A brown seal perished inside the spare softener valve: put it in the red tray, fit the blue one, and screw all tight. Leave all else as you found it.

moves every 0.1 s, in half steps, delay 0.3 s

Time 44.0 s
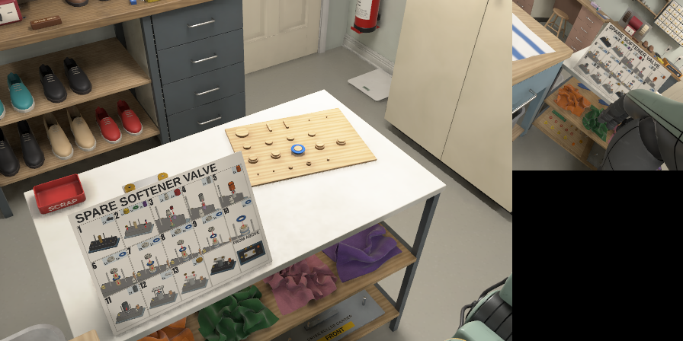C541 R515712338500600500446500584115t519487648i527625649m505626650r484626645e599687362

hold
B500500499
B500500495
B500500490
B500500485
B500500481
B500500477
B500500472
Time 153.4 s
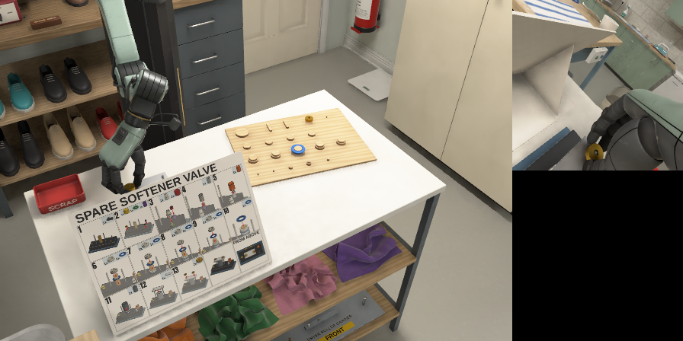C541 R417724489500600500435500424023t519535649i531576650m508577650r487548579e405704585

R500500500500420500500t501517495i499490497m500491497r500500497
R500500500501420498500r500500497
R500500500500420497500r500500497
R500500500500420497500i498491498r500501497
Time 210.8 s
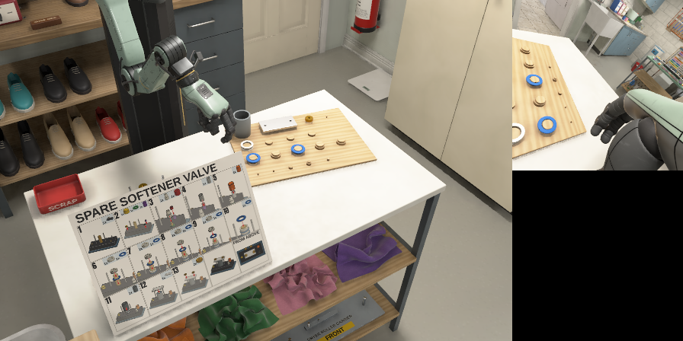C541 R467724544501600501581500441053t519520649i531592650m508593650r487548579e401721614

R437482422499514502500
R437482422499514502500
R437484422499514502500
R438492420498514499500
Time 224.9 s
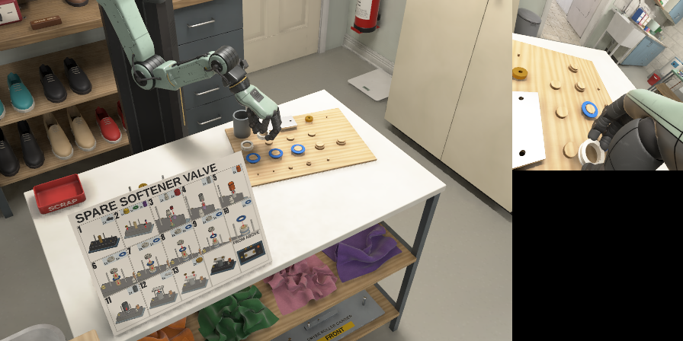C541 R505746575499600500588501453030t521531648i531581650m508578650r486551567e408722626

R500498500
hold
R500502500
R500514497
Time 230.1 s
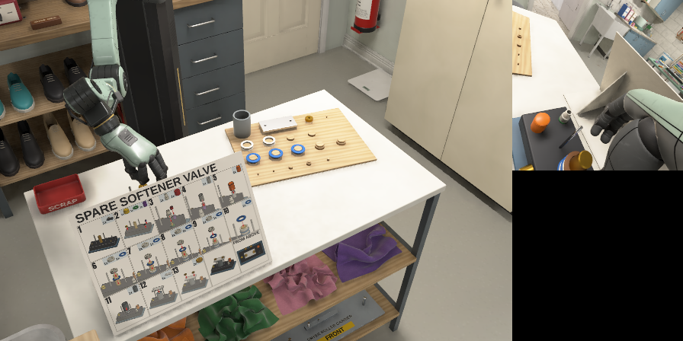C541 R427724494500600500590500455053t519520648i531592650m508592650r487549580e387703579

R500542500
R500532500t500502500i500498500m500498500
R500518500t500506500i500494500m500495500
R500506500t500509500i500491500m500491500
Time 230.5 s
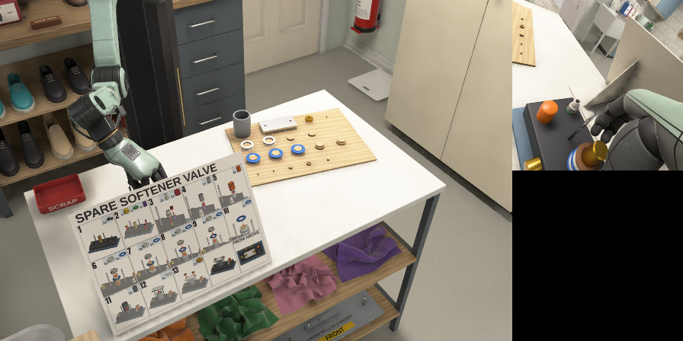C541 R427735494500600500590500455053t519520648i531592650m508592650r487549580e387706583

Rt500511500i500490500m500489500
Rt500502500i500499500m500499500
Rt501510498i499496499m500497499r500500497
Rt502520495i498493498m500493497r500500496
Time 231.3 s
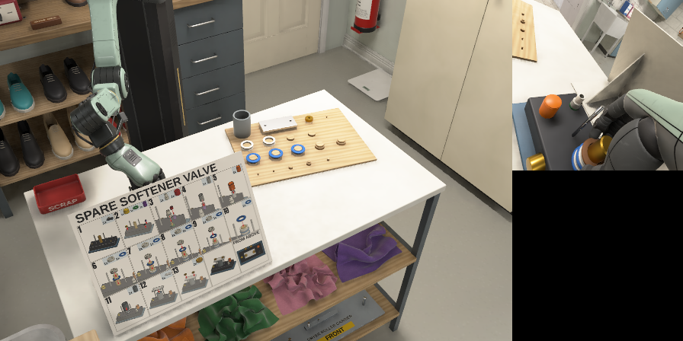C541 R427739494500600500590500455036t520529648i530584650m508585649r487549577e387707584

R501436498r500500497
R500434500i499489498m500488497r500501497
R493440502500504500500
R479452507500518500500m500488496r500501497
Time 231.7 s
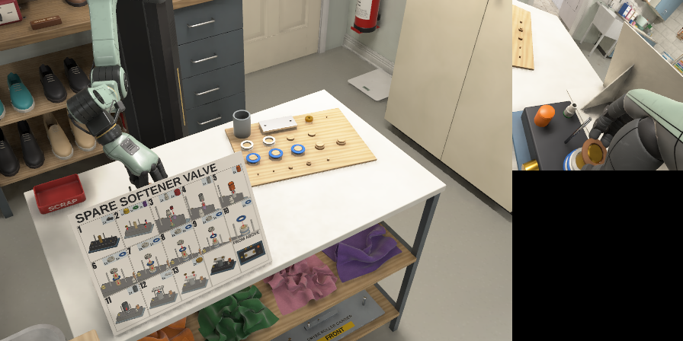C541 R427728494500600500589500455035t520529648i531583649m507584649r487549573e387705582

R463468514501530498500
R451488517503534500500i498489497r500501497
R445502517502534501500
R444512519500534500500
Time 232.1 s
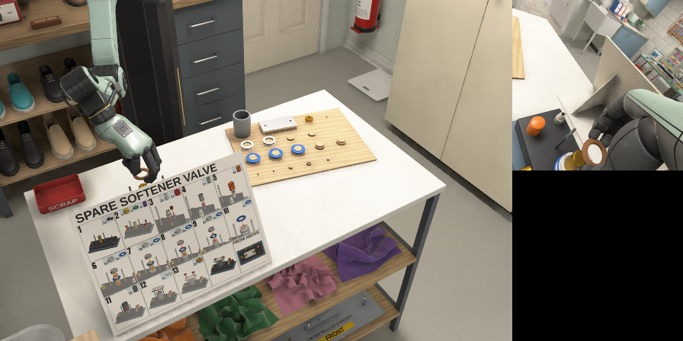C541 R424716495500600499585500447035t520529648i531583650m508584650r487550570e387703579

R447518519500534500500
R447518519502534501500
R447520519500534503500
R448524517500534503500
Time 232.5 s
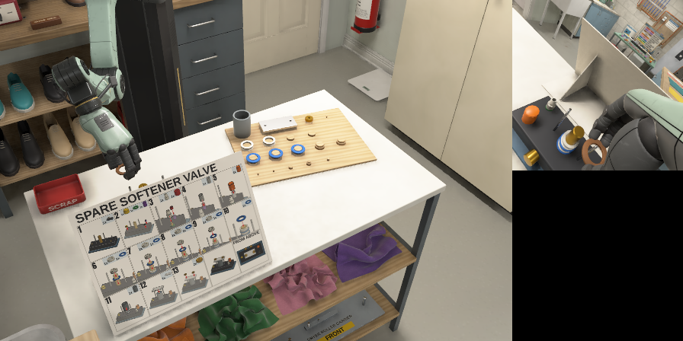C541 R411717499501600500568499426035t519529648i531582650m508584650r487551568e383709587

R448524517502534501500
R448526517500534500500
R448528517499534502500
R448526517500534503500
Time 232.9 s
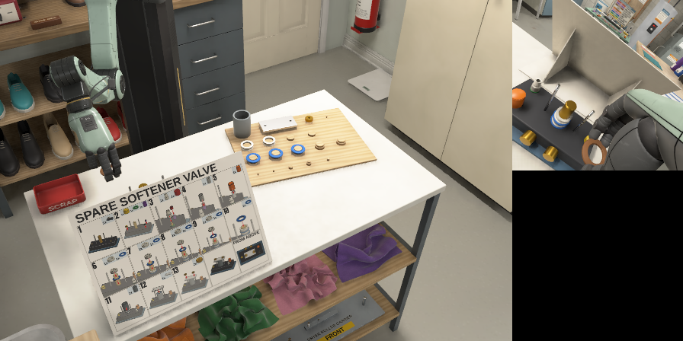C541 R400722503500600500546500411035t519529648i531582650m508584650r487551568e380715596

R451526517502534501500
R451528517500532500500
R451528517499532502500
R449526518500534503500
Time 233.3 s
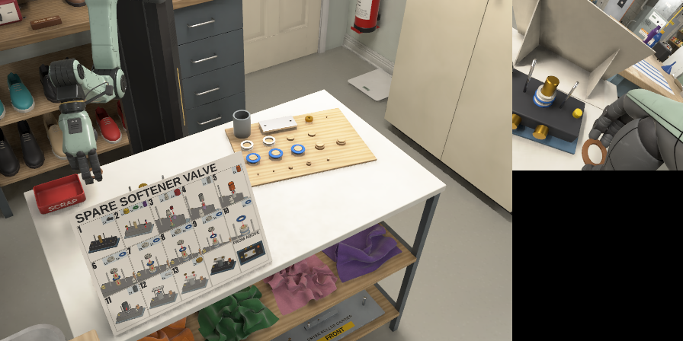C541 R388728507500600500520500402035t519529648i531582650m508584650r487551568e378720605

R451526517502534501500
R451528517500534500500
R449528518500534500500
R448528517500534503500
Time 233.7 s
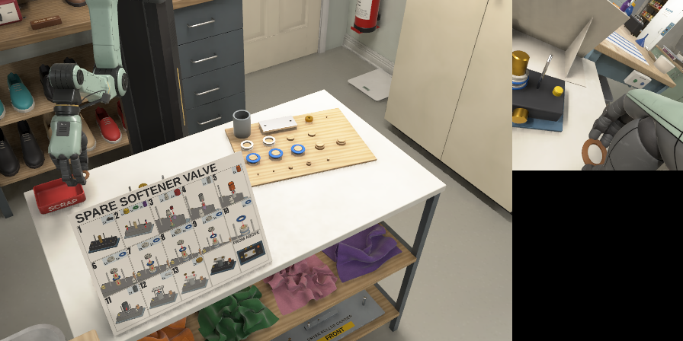C541 R376734511500600500494500400035t519529648i531582650m508584650r487551568e377723613

R451528517500534503500
R451526517500534500500
R452526515500534500500
R459522513500528503500t500523494r500501500
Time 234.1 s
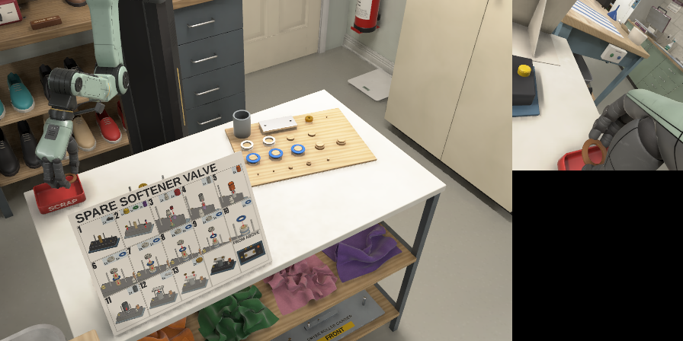C541 R365740515500600500468500405035t519529648i531582650m508584650r487551568e377725619

R468516511500520503500
R485508506
R496502502500504500500
R500500500
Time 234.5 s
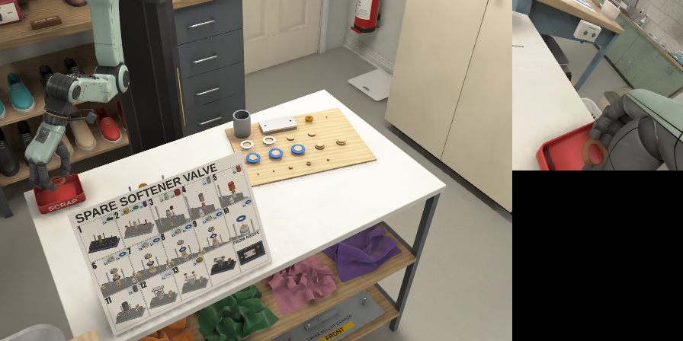C541 R355745518500600500447500415035t519529648i531582650m508584650r487551567e376726623

hold
R498504496
R490520490
R487534487
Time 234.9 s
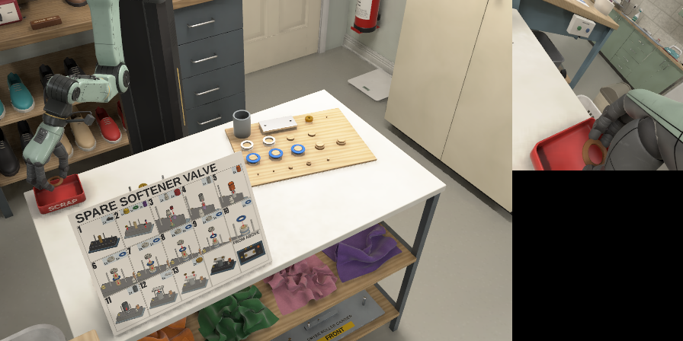C541 R354746519500600500444500417035t518529648i531582650m508584650r487552567e376726624

R492540491
R497536498t501515497i499493499m500492498
R500522500t500504500i500498500m500498500
R502508501t500499500i500501500m500501500
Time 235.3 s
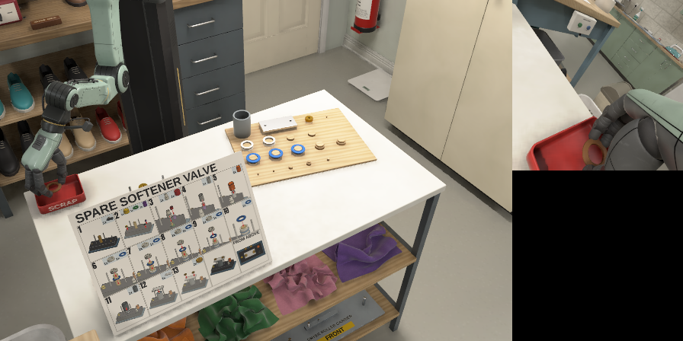C541 R352751516500600500444500417035t518529648i531582650m508584650r487552568e376726623

hold
Ri500501500m500501500
Rt500500499i500501500m500501500
Rt500497500i500504500m500504500
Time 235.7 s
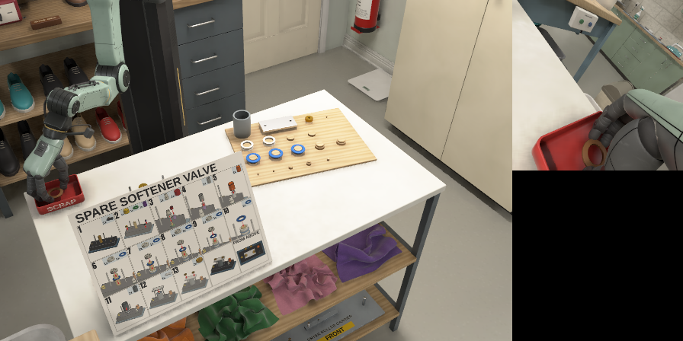C541 R352756516500600500444500417038t518527649i531583650m508585650r487552568e376726625

Rt501494500i500507500m500507500r500498504
Rr500499506
Rt501497500m500503500r500499506
Ri500501500r500499507
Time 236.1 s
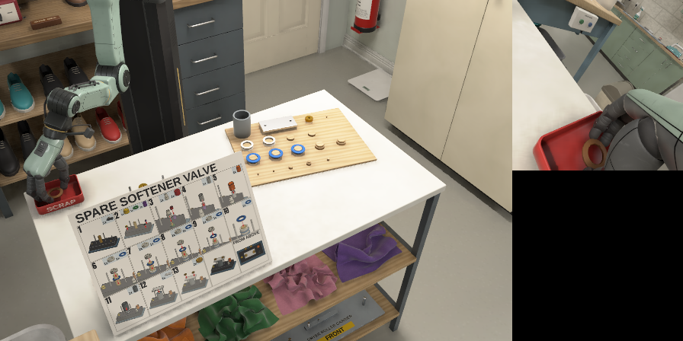C541 R352755516500600500444500417042t518525648i531586650m508587650r487552568e376726625

R500496500r500499506
R500486500r500499505
R500476500m501499500
R500468500r500499501
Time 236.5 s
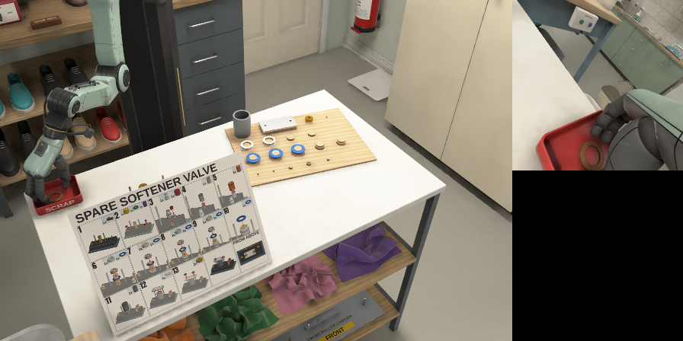C541 R352755516500600500444500417051t519521648i531591650m508592650r487549576e376726625

R509462502500496500500t500499501i500501500m500501500
R535460510502488501500m500501500
R565466518502480501500
R585482525500476500500
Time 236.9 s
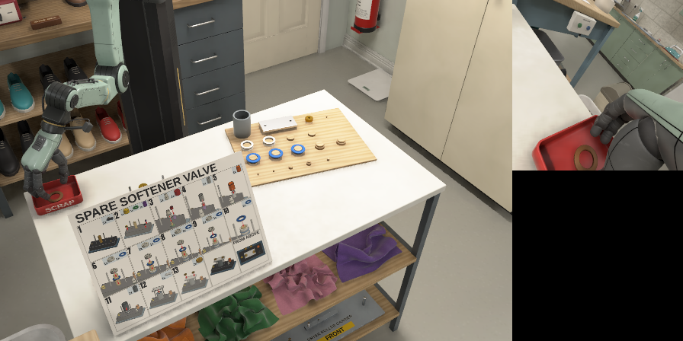C541 R352749516500600500445500417051t519521648i531591650m508591650r487549579e376726623

R597494529501472498500
R600500529501472498500
R598504527501474498500
R600504529501474498500
